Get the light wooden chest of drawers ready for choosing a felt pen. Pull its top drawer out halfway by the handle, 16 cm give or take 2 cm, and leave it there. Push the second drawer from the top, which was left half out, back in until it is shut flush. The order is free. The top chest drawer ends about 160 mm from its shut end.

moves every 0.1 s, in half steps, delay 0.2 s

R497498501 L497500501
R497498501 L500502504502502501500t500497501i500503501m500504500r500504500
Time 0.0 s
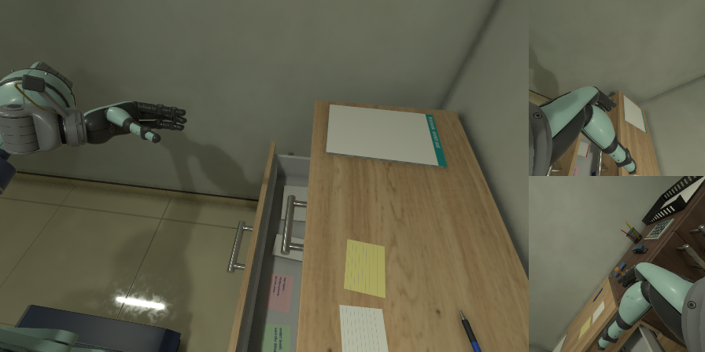C549 R456607234568511572571511431096t515488623i521606624m504606625r487607622e385672185 L454587357597516482488468406096t515512623i521394624m504394625r487393622e363597408

L507510509506504502500t500493501i500507501m500507500r500507500
L514524517514506504500t500490501i500510501m500510500r500510500
L525540524521510507500t500489500i500510500m500511500r500510500
L529552528527514509500t500490500i500510500m500511500r500511500
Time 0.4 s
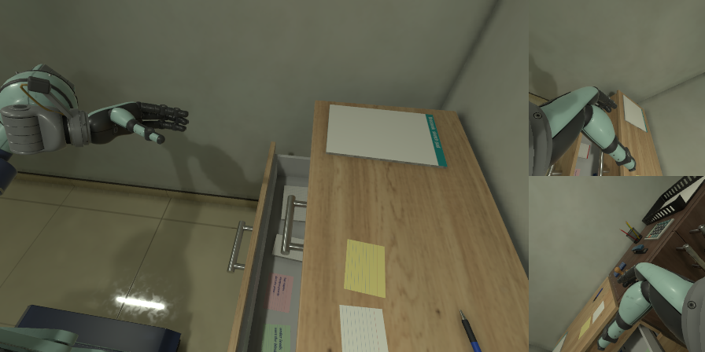C549 R456607234568511572571511431096t515488623i521606624m504606625r487607622e385672185 L455589358596518481487471405092t515507624i521400626m504399625r488399622e363599408

L530558530529518508500t500490500i500510500m500511500r500511500
L526560531531518509500t500489500i500511500m500511500r500511500
L524564530531516509500t500488500i500511500m500511500r500511500
L522566529531516509500t500495500i500502500m500501500r500505500
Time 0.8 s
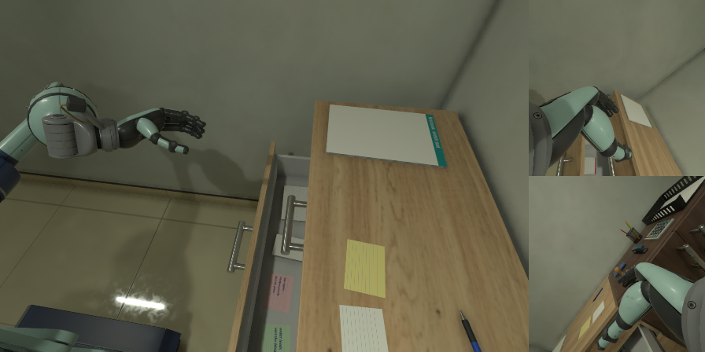C549 R456607234568511572571511431096t515488623i521606624m504606625r487607622e385672185 L462601364593528475477489403066t515494624i521413626m504413625r488413622e362612410

L519566528531518509500t501483498i500508499m500504499r500505500
L515568526529518508500t500501500i500502500m500502500r500502500
L515570526529518508500t500499500i500503500m500505500r500502500e481528498
L513572525531518509500t500491499i500507500m500504500r500501500
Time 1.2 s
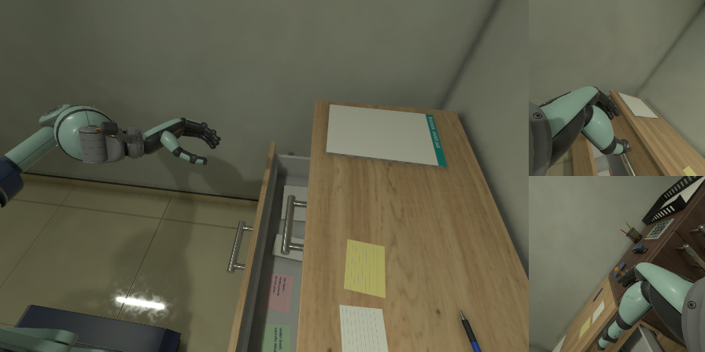C549 R456607234568511572571511431096t515488623i521606624m504606625r487607622e385672185 L466614369587539472467507406049t515484624i521420625m504419625r488420622e358628411

L511576524531516509500t500501500i500501500m500501500
L509578524529516508500i500499500
L508580523529518508500i500496500
L507582525531518509500t500503500
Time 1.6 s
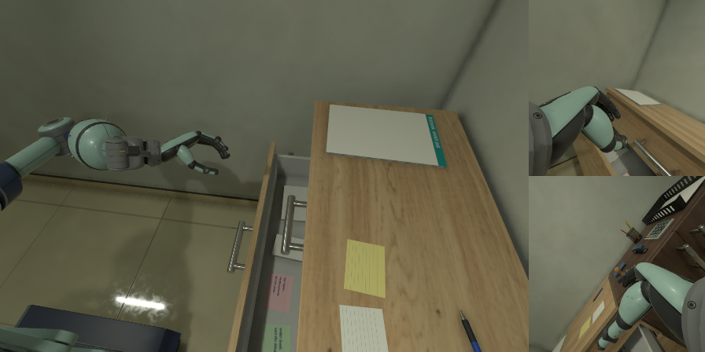C549 R456607234568511572571511431096t515488623i521606624m504606625r487607622e385672185 L470632375580553472453526416038t515478624i521426625m504424625r488422622e351638410

L504584526531518509500e494534489
L503586523529518508500e498568475
L506588522529518508500e500574470
L506590522529518508500e503556473
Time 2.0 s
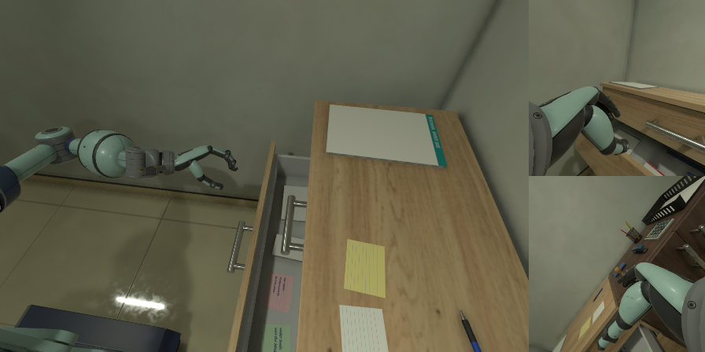C549 R456607234568511572571511431096t515488623i521606624m504606625r487607622e385672185 L471651380572564475440540431045t515483624i521423625m504423625r488422622e346645408

L503590523530518506500e505542478
L503590523532518507500e508532482
L505588524532518507500e514524487
L508584523530516506500e520518489
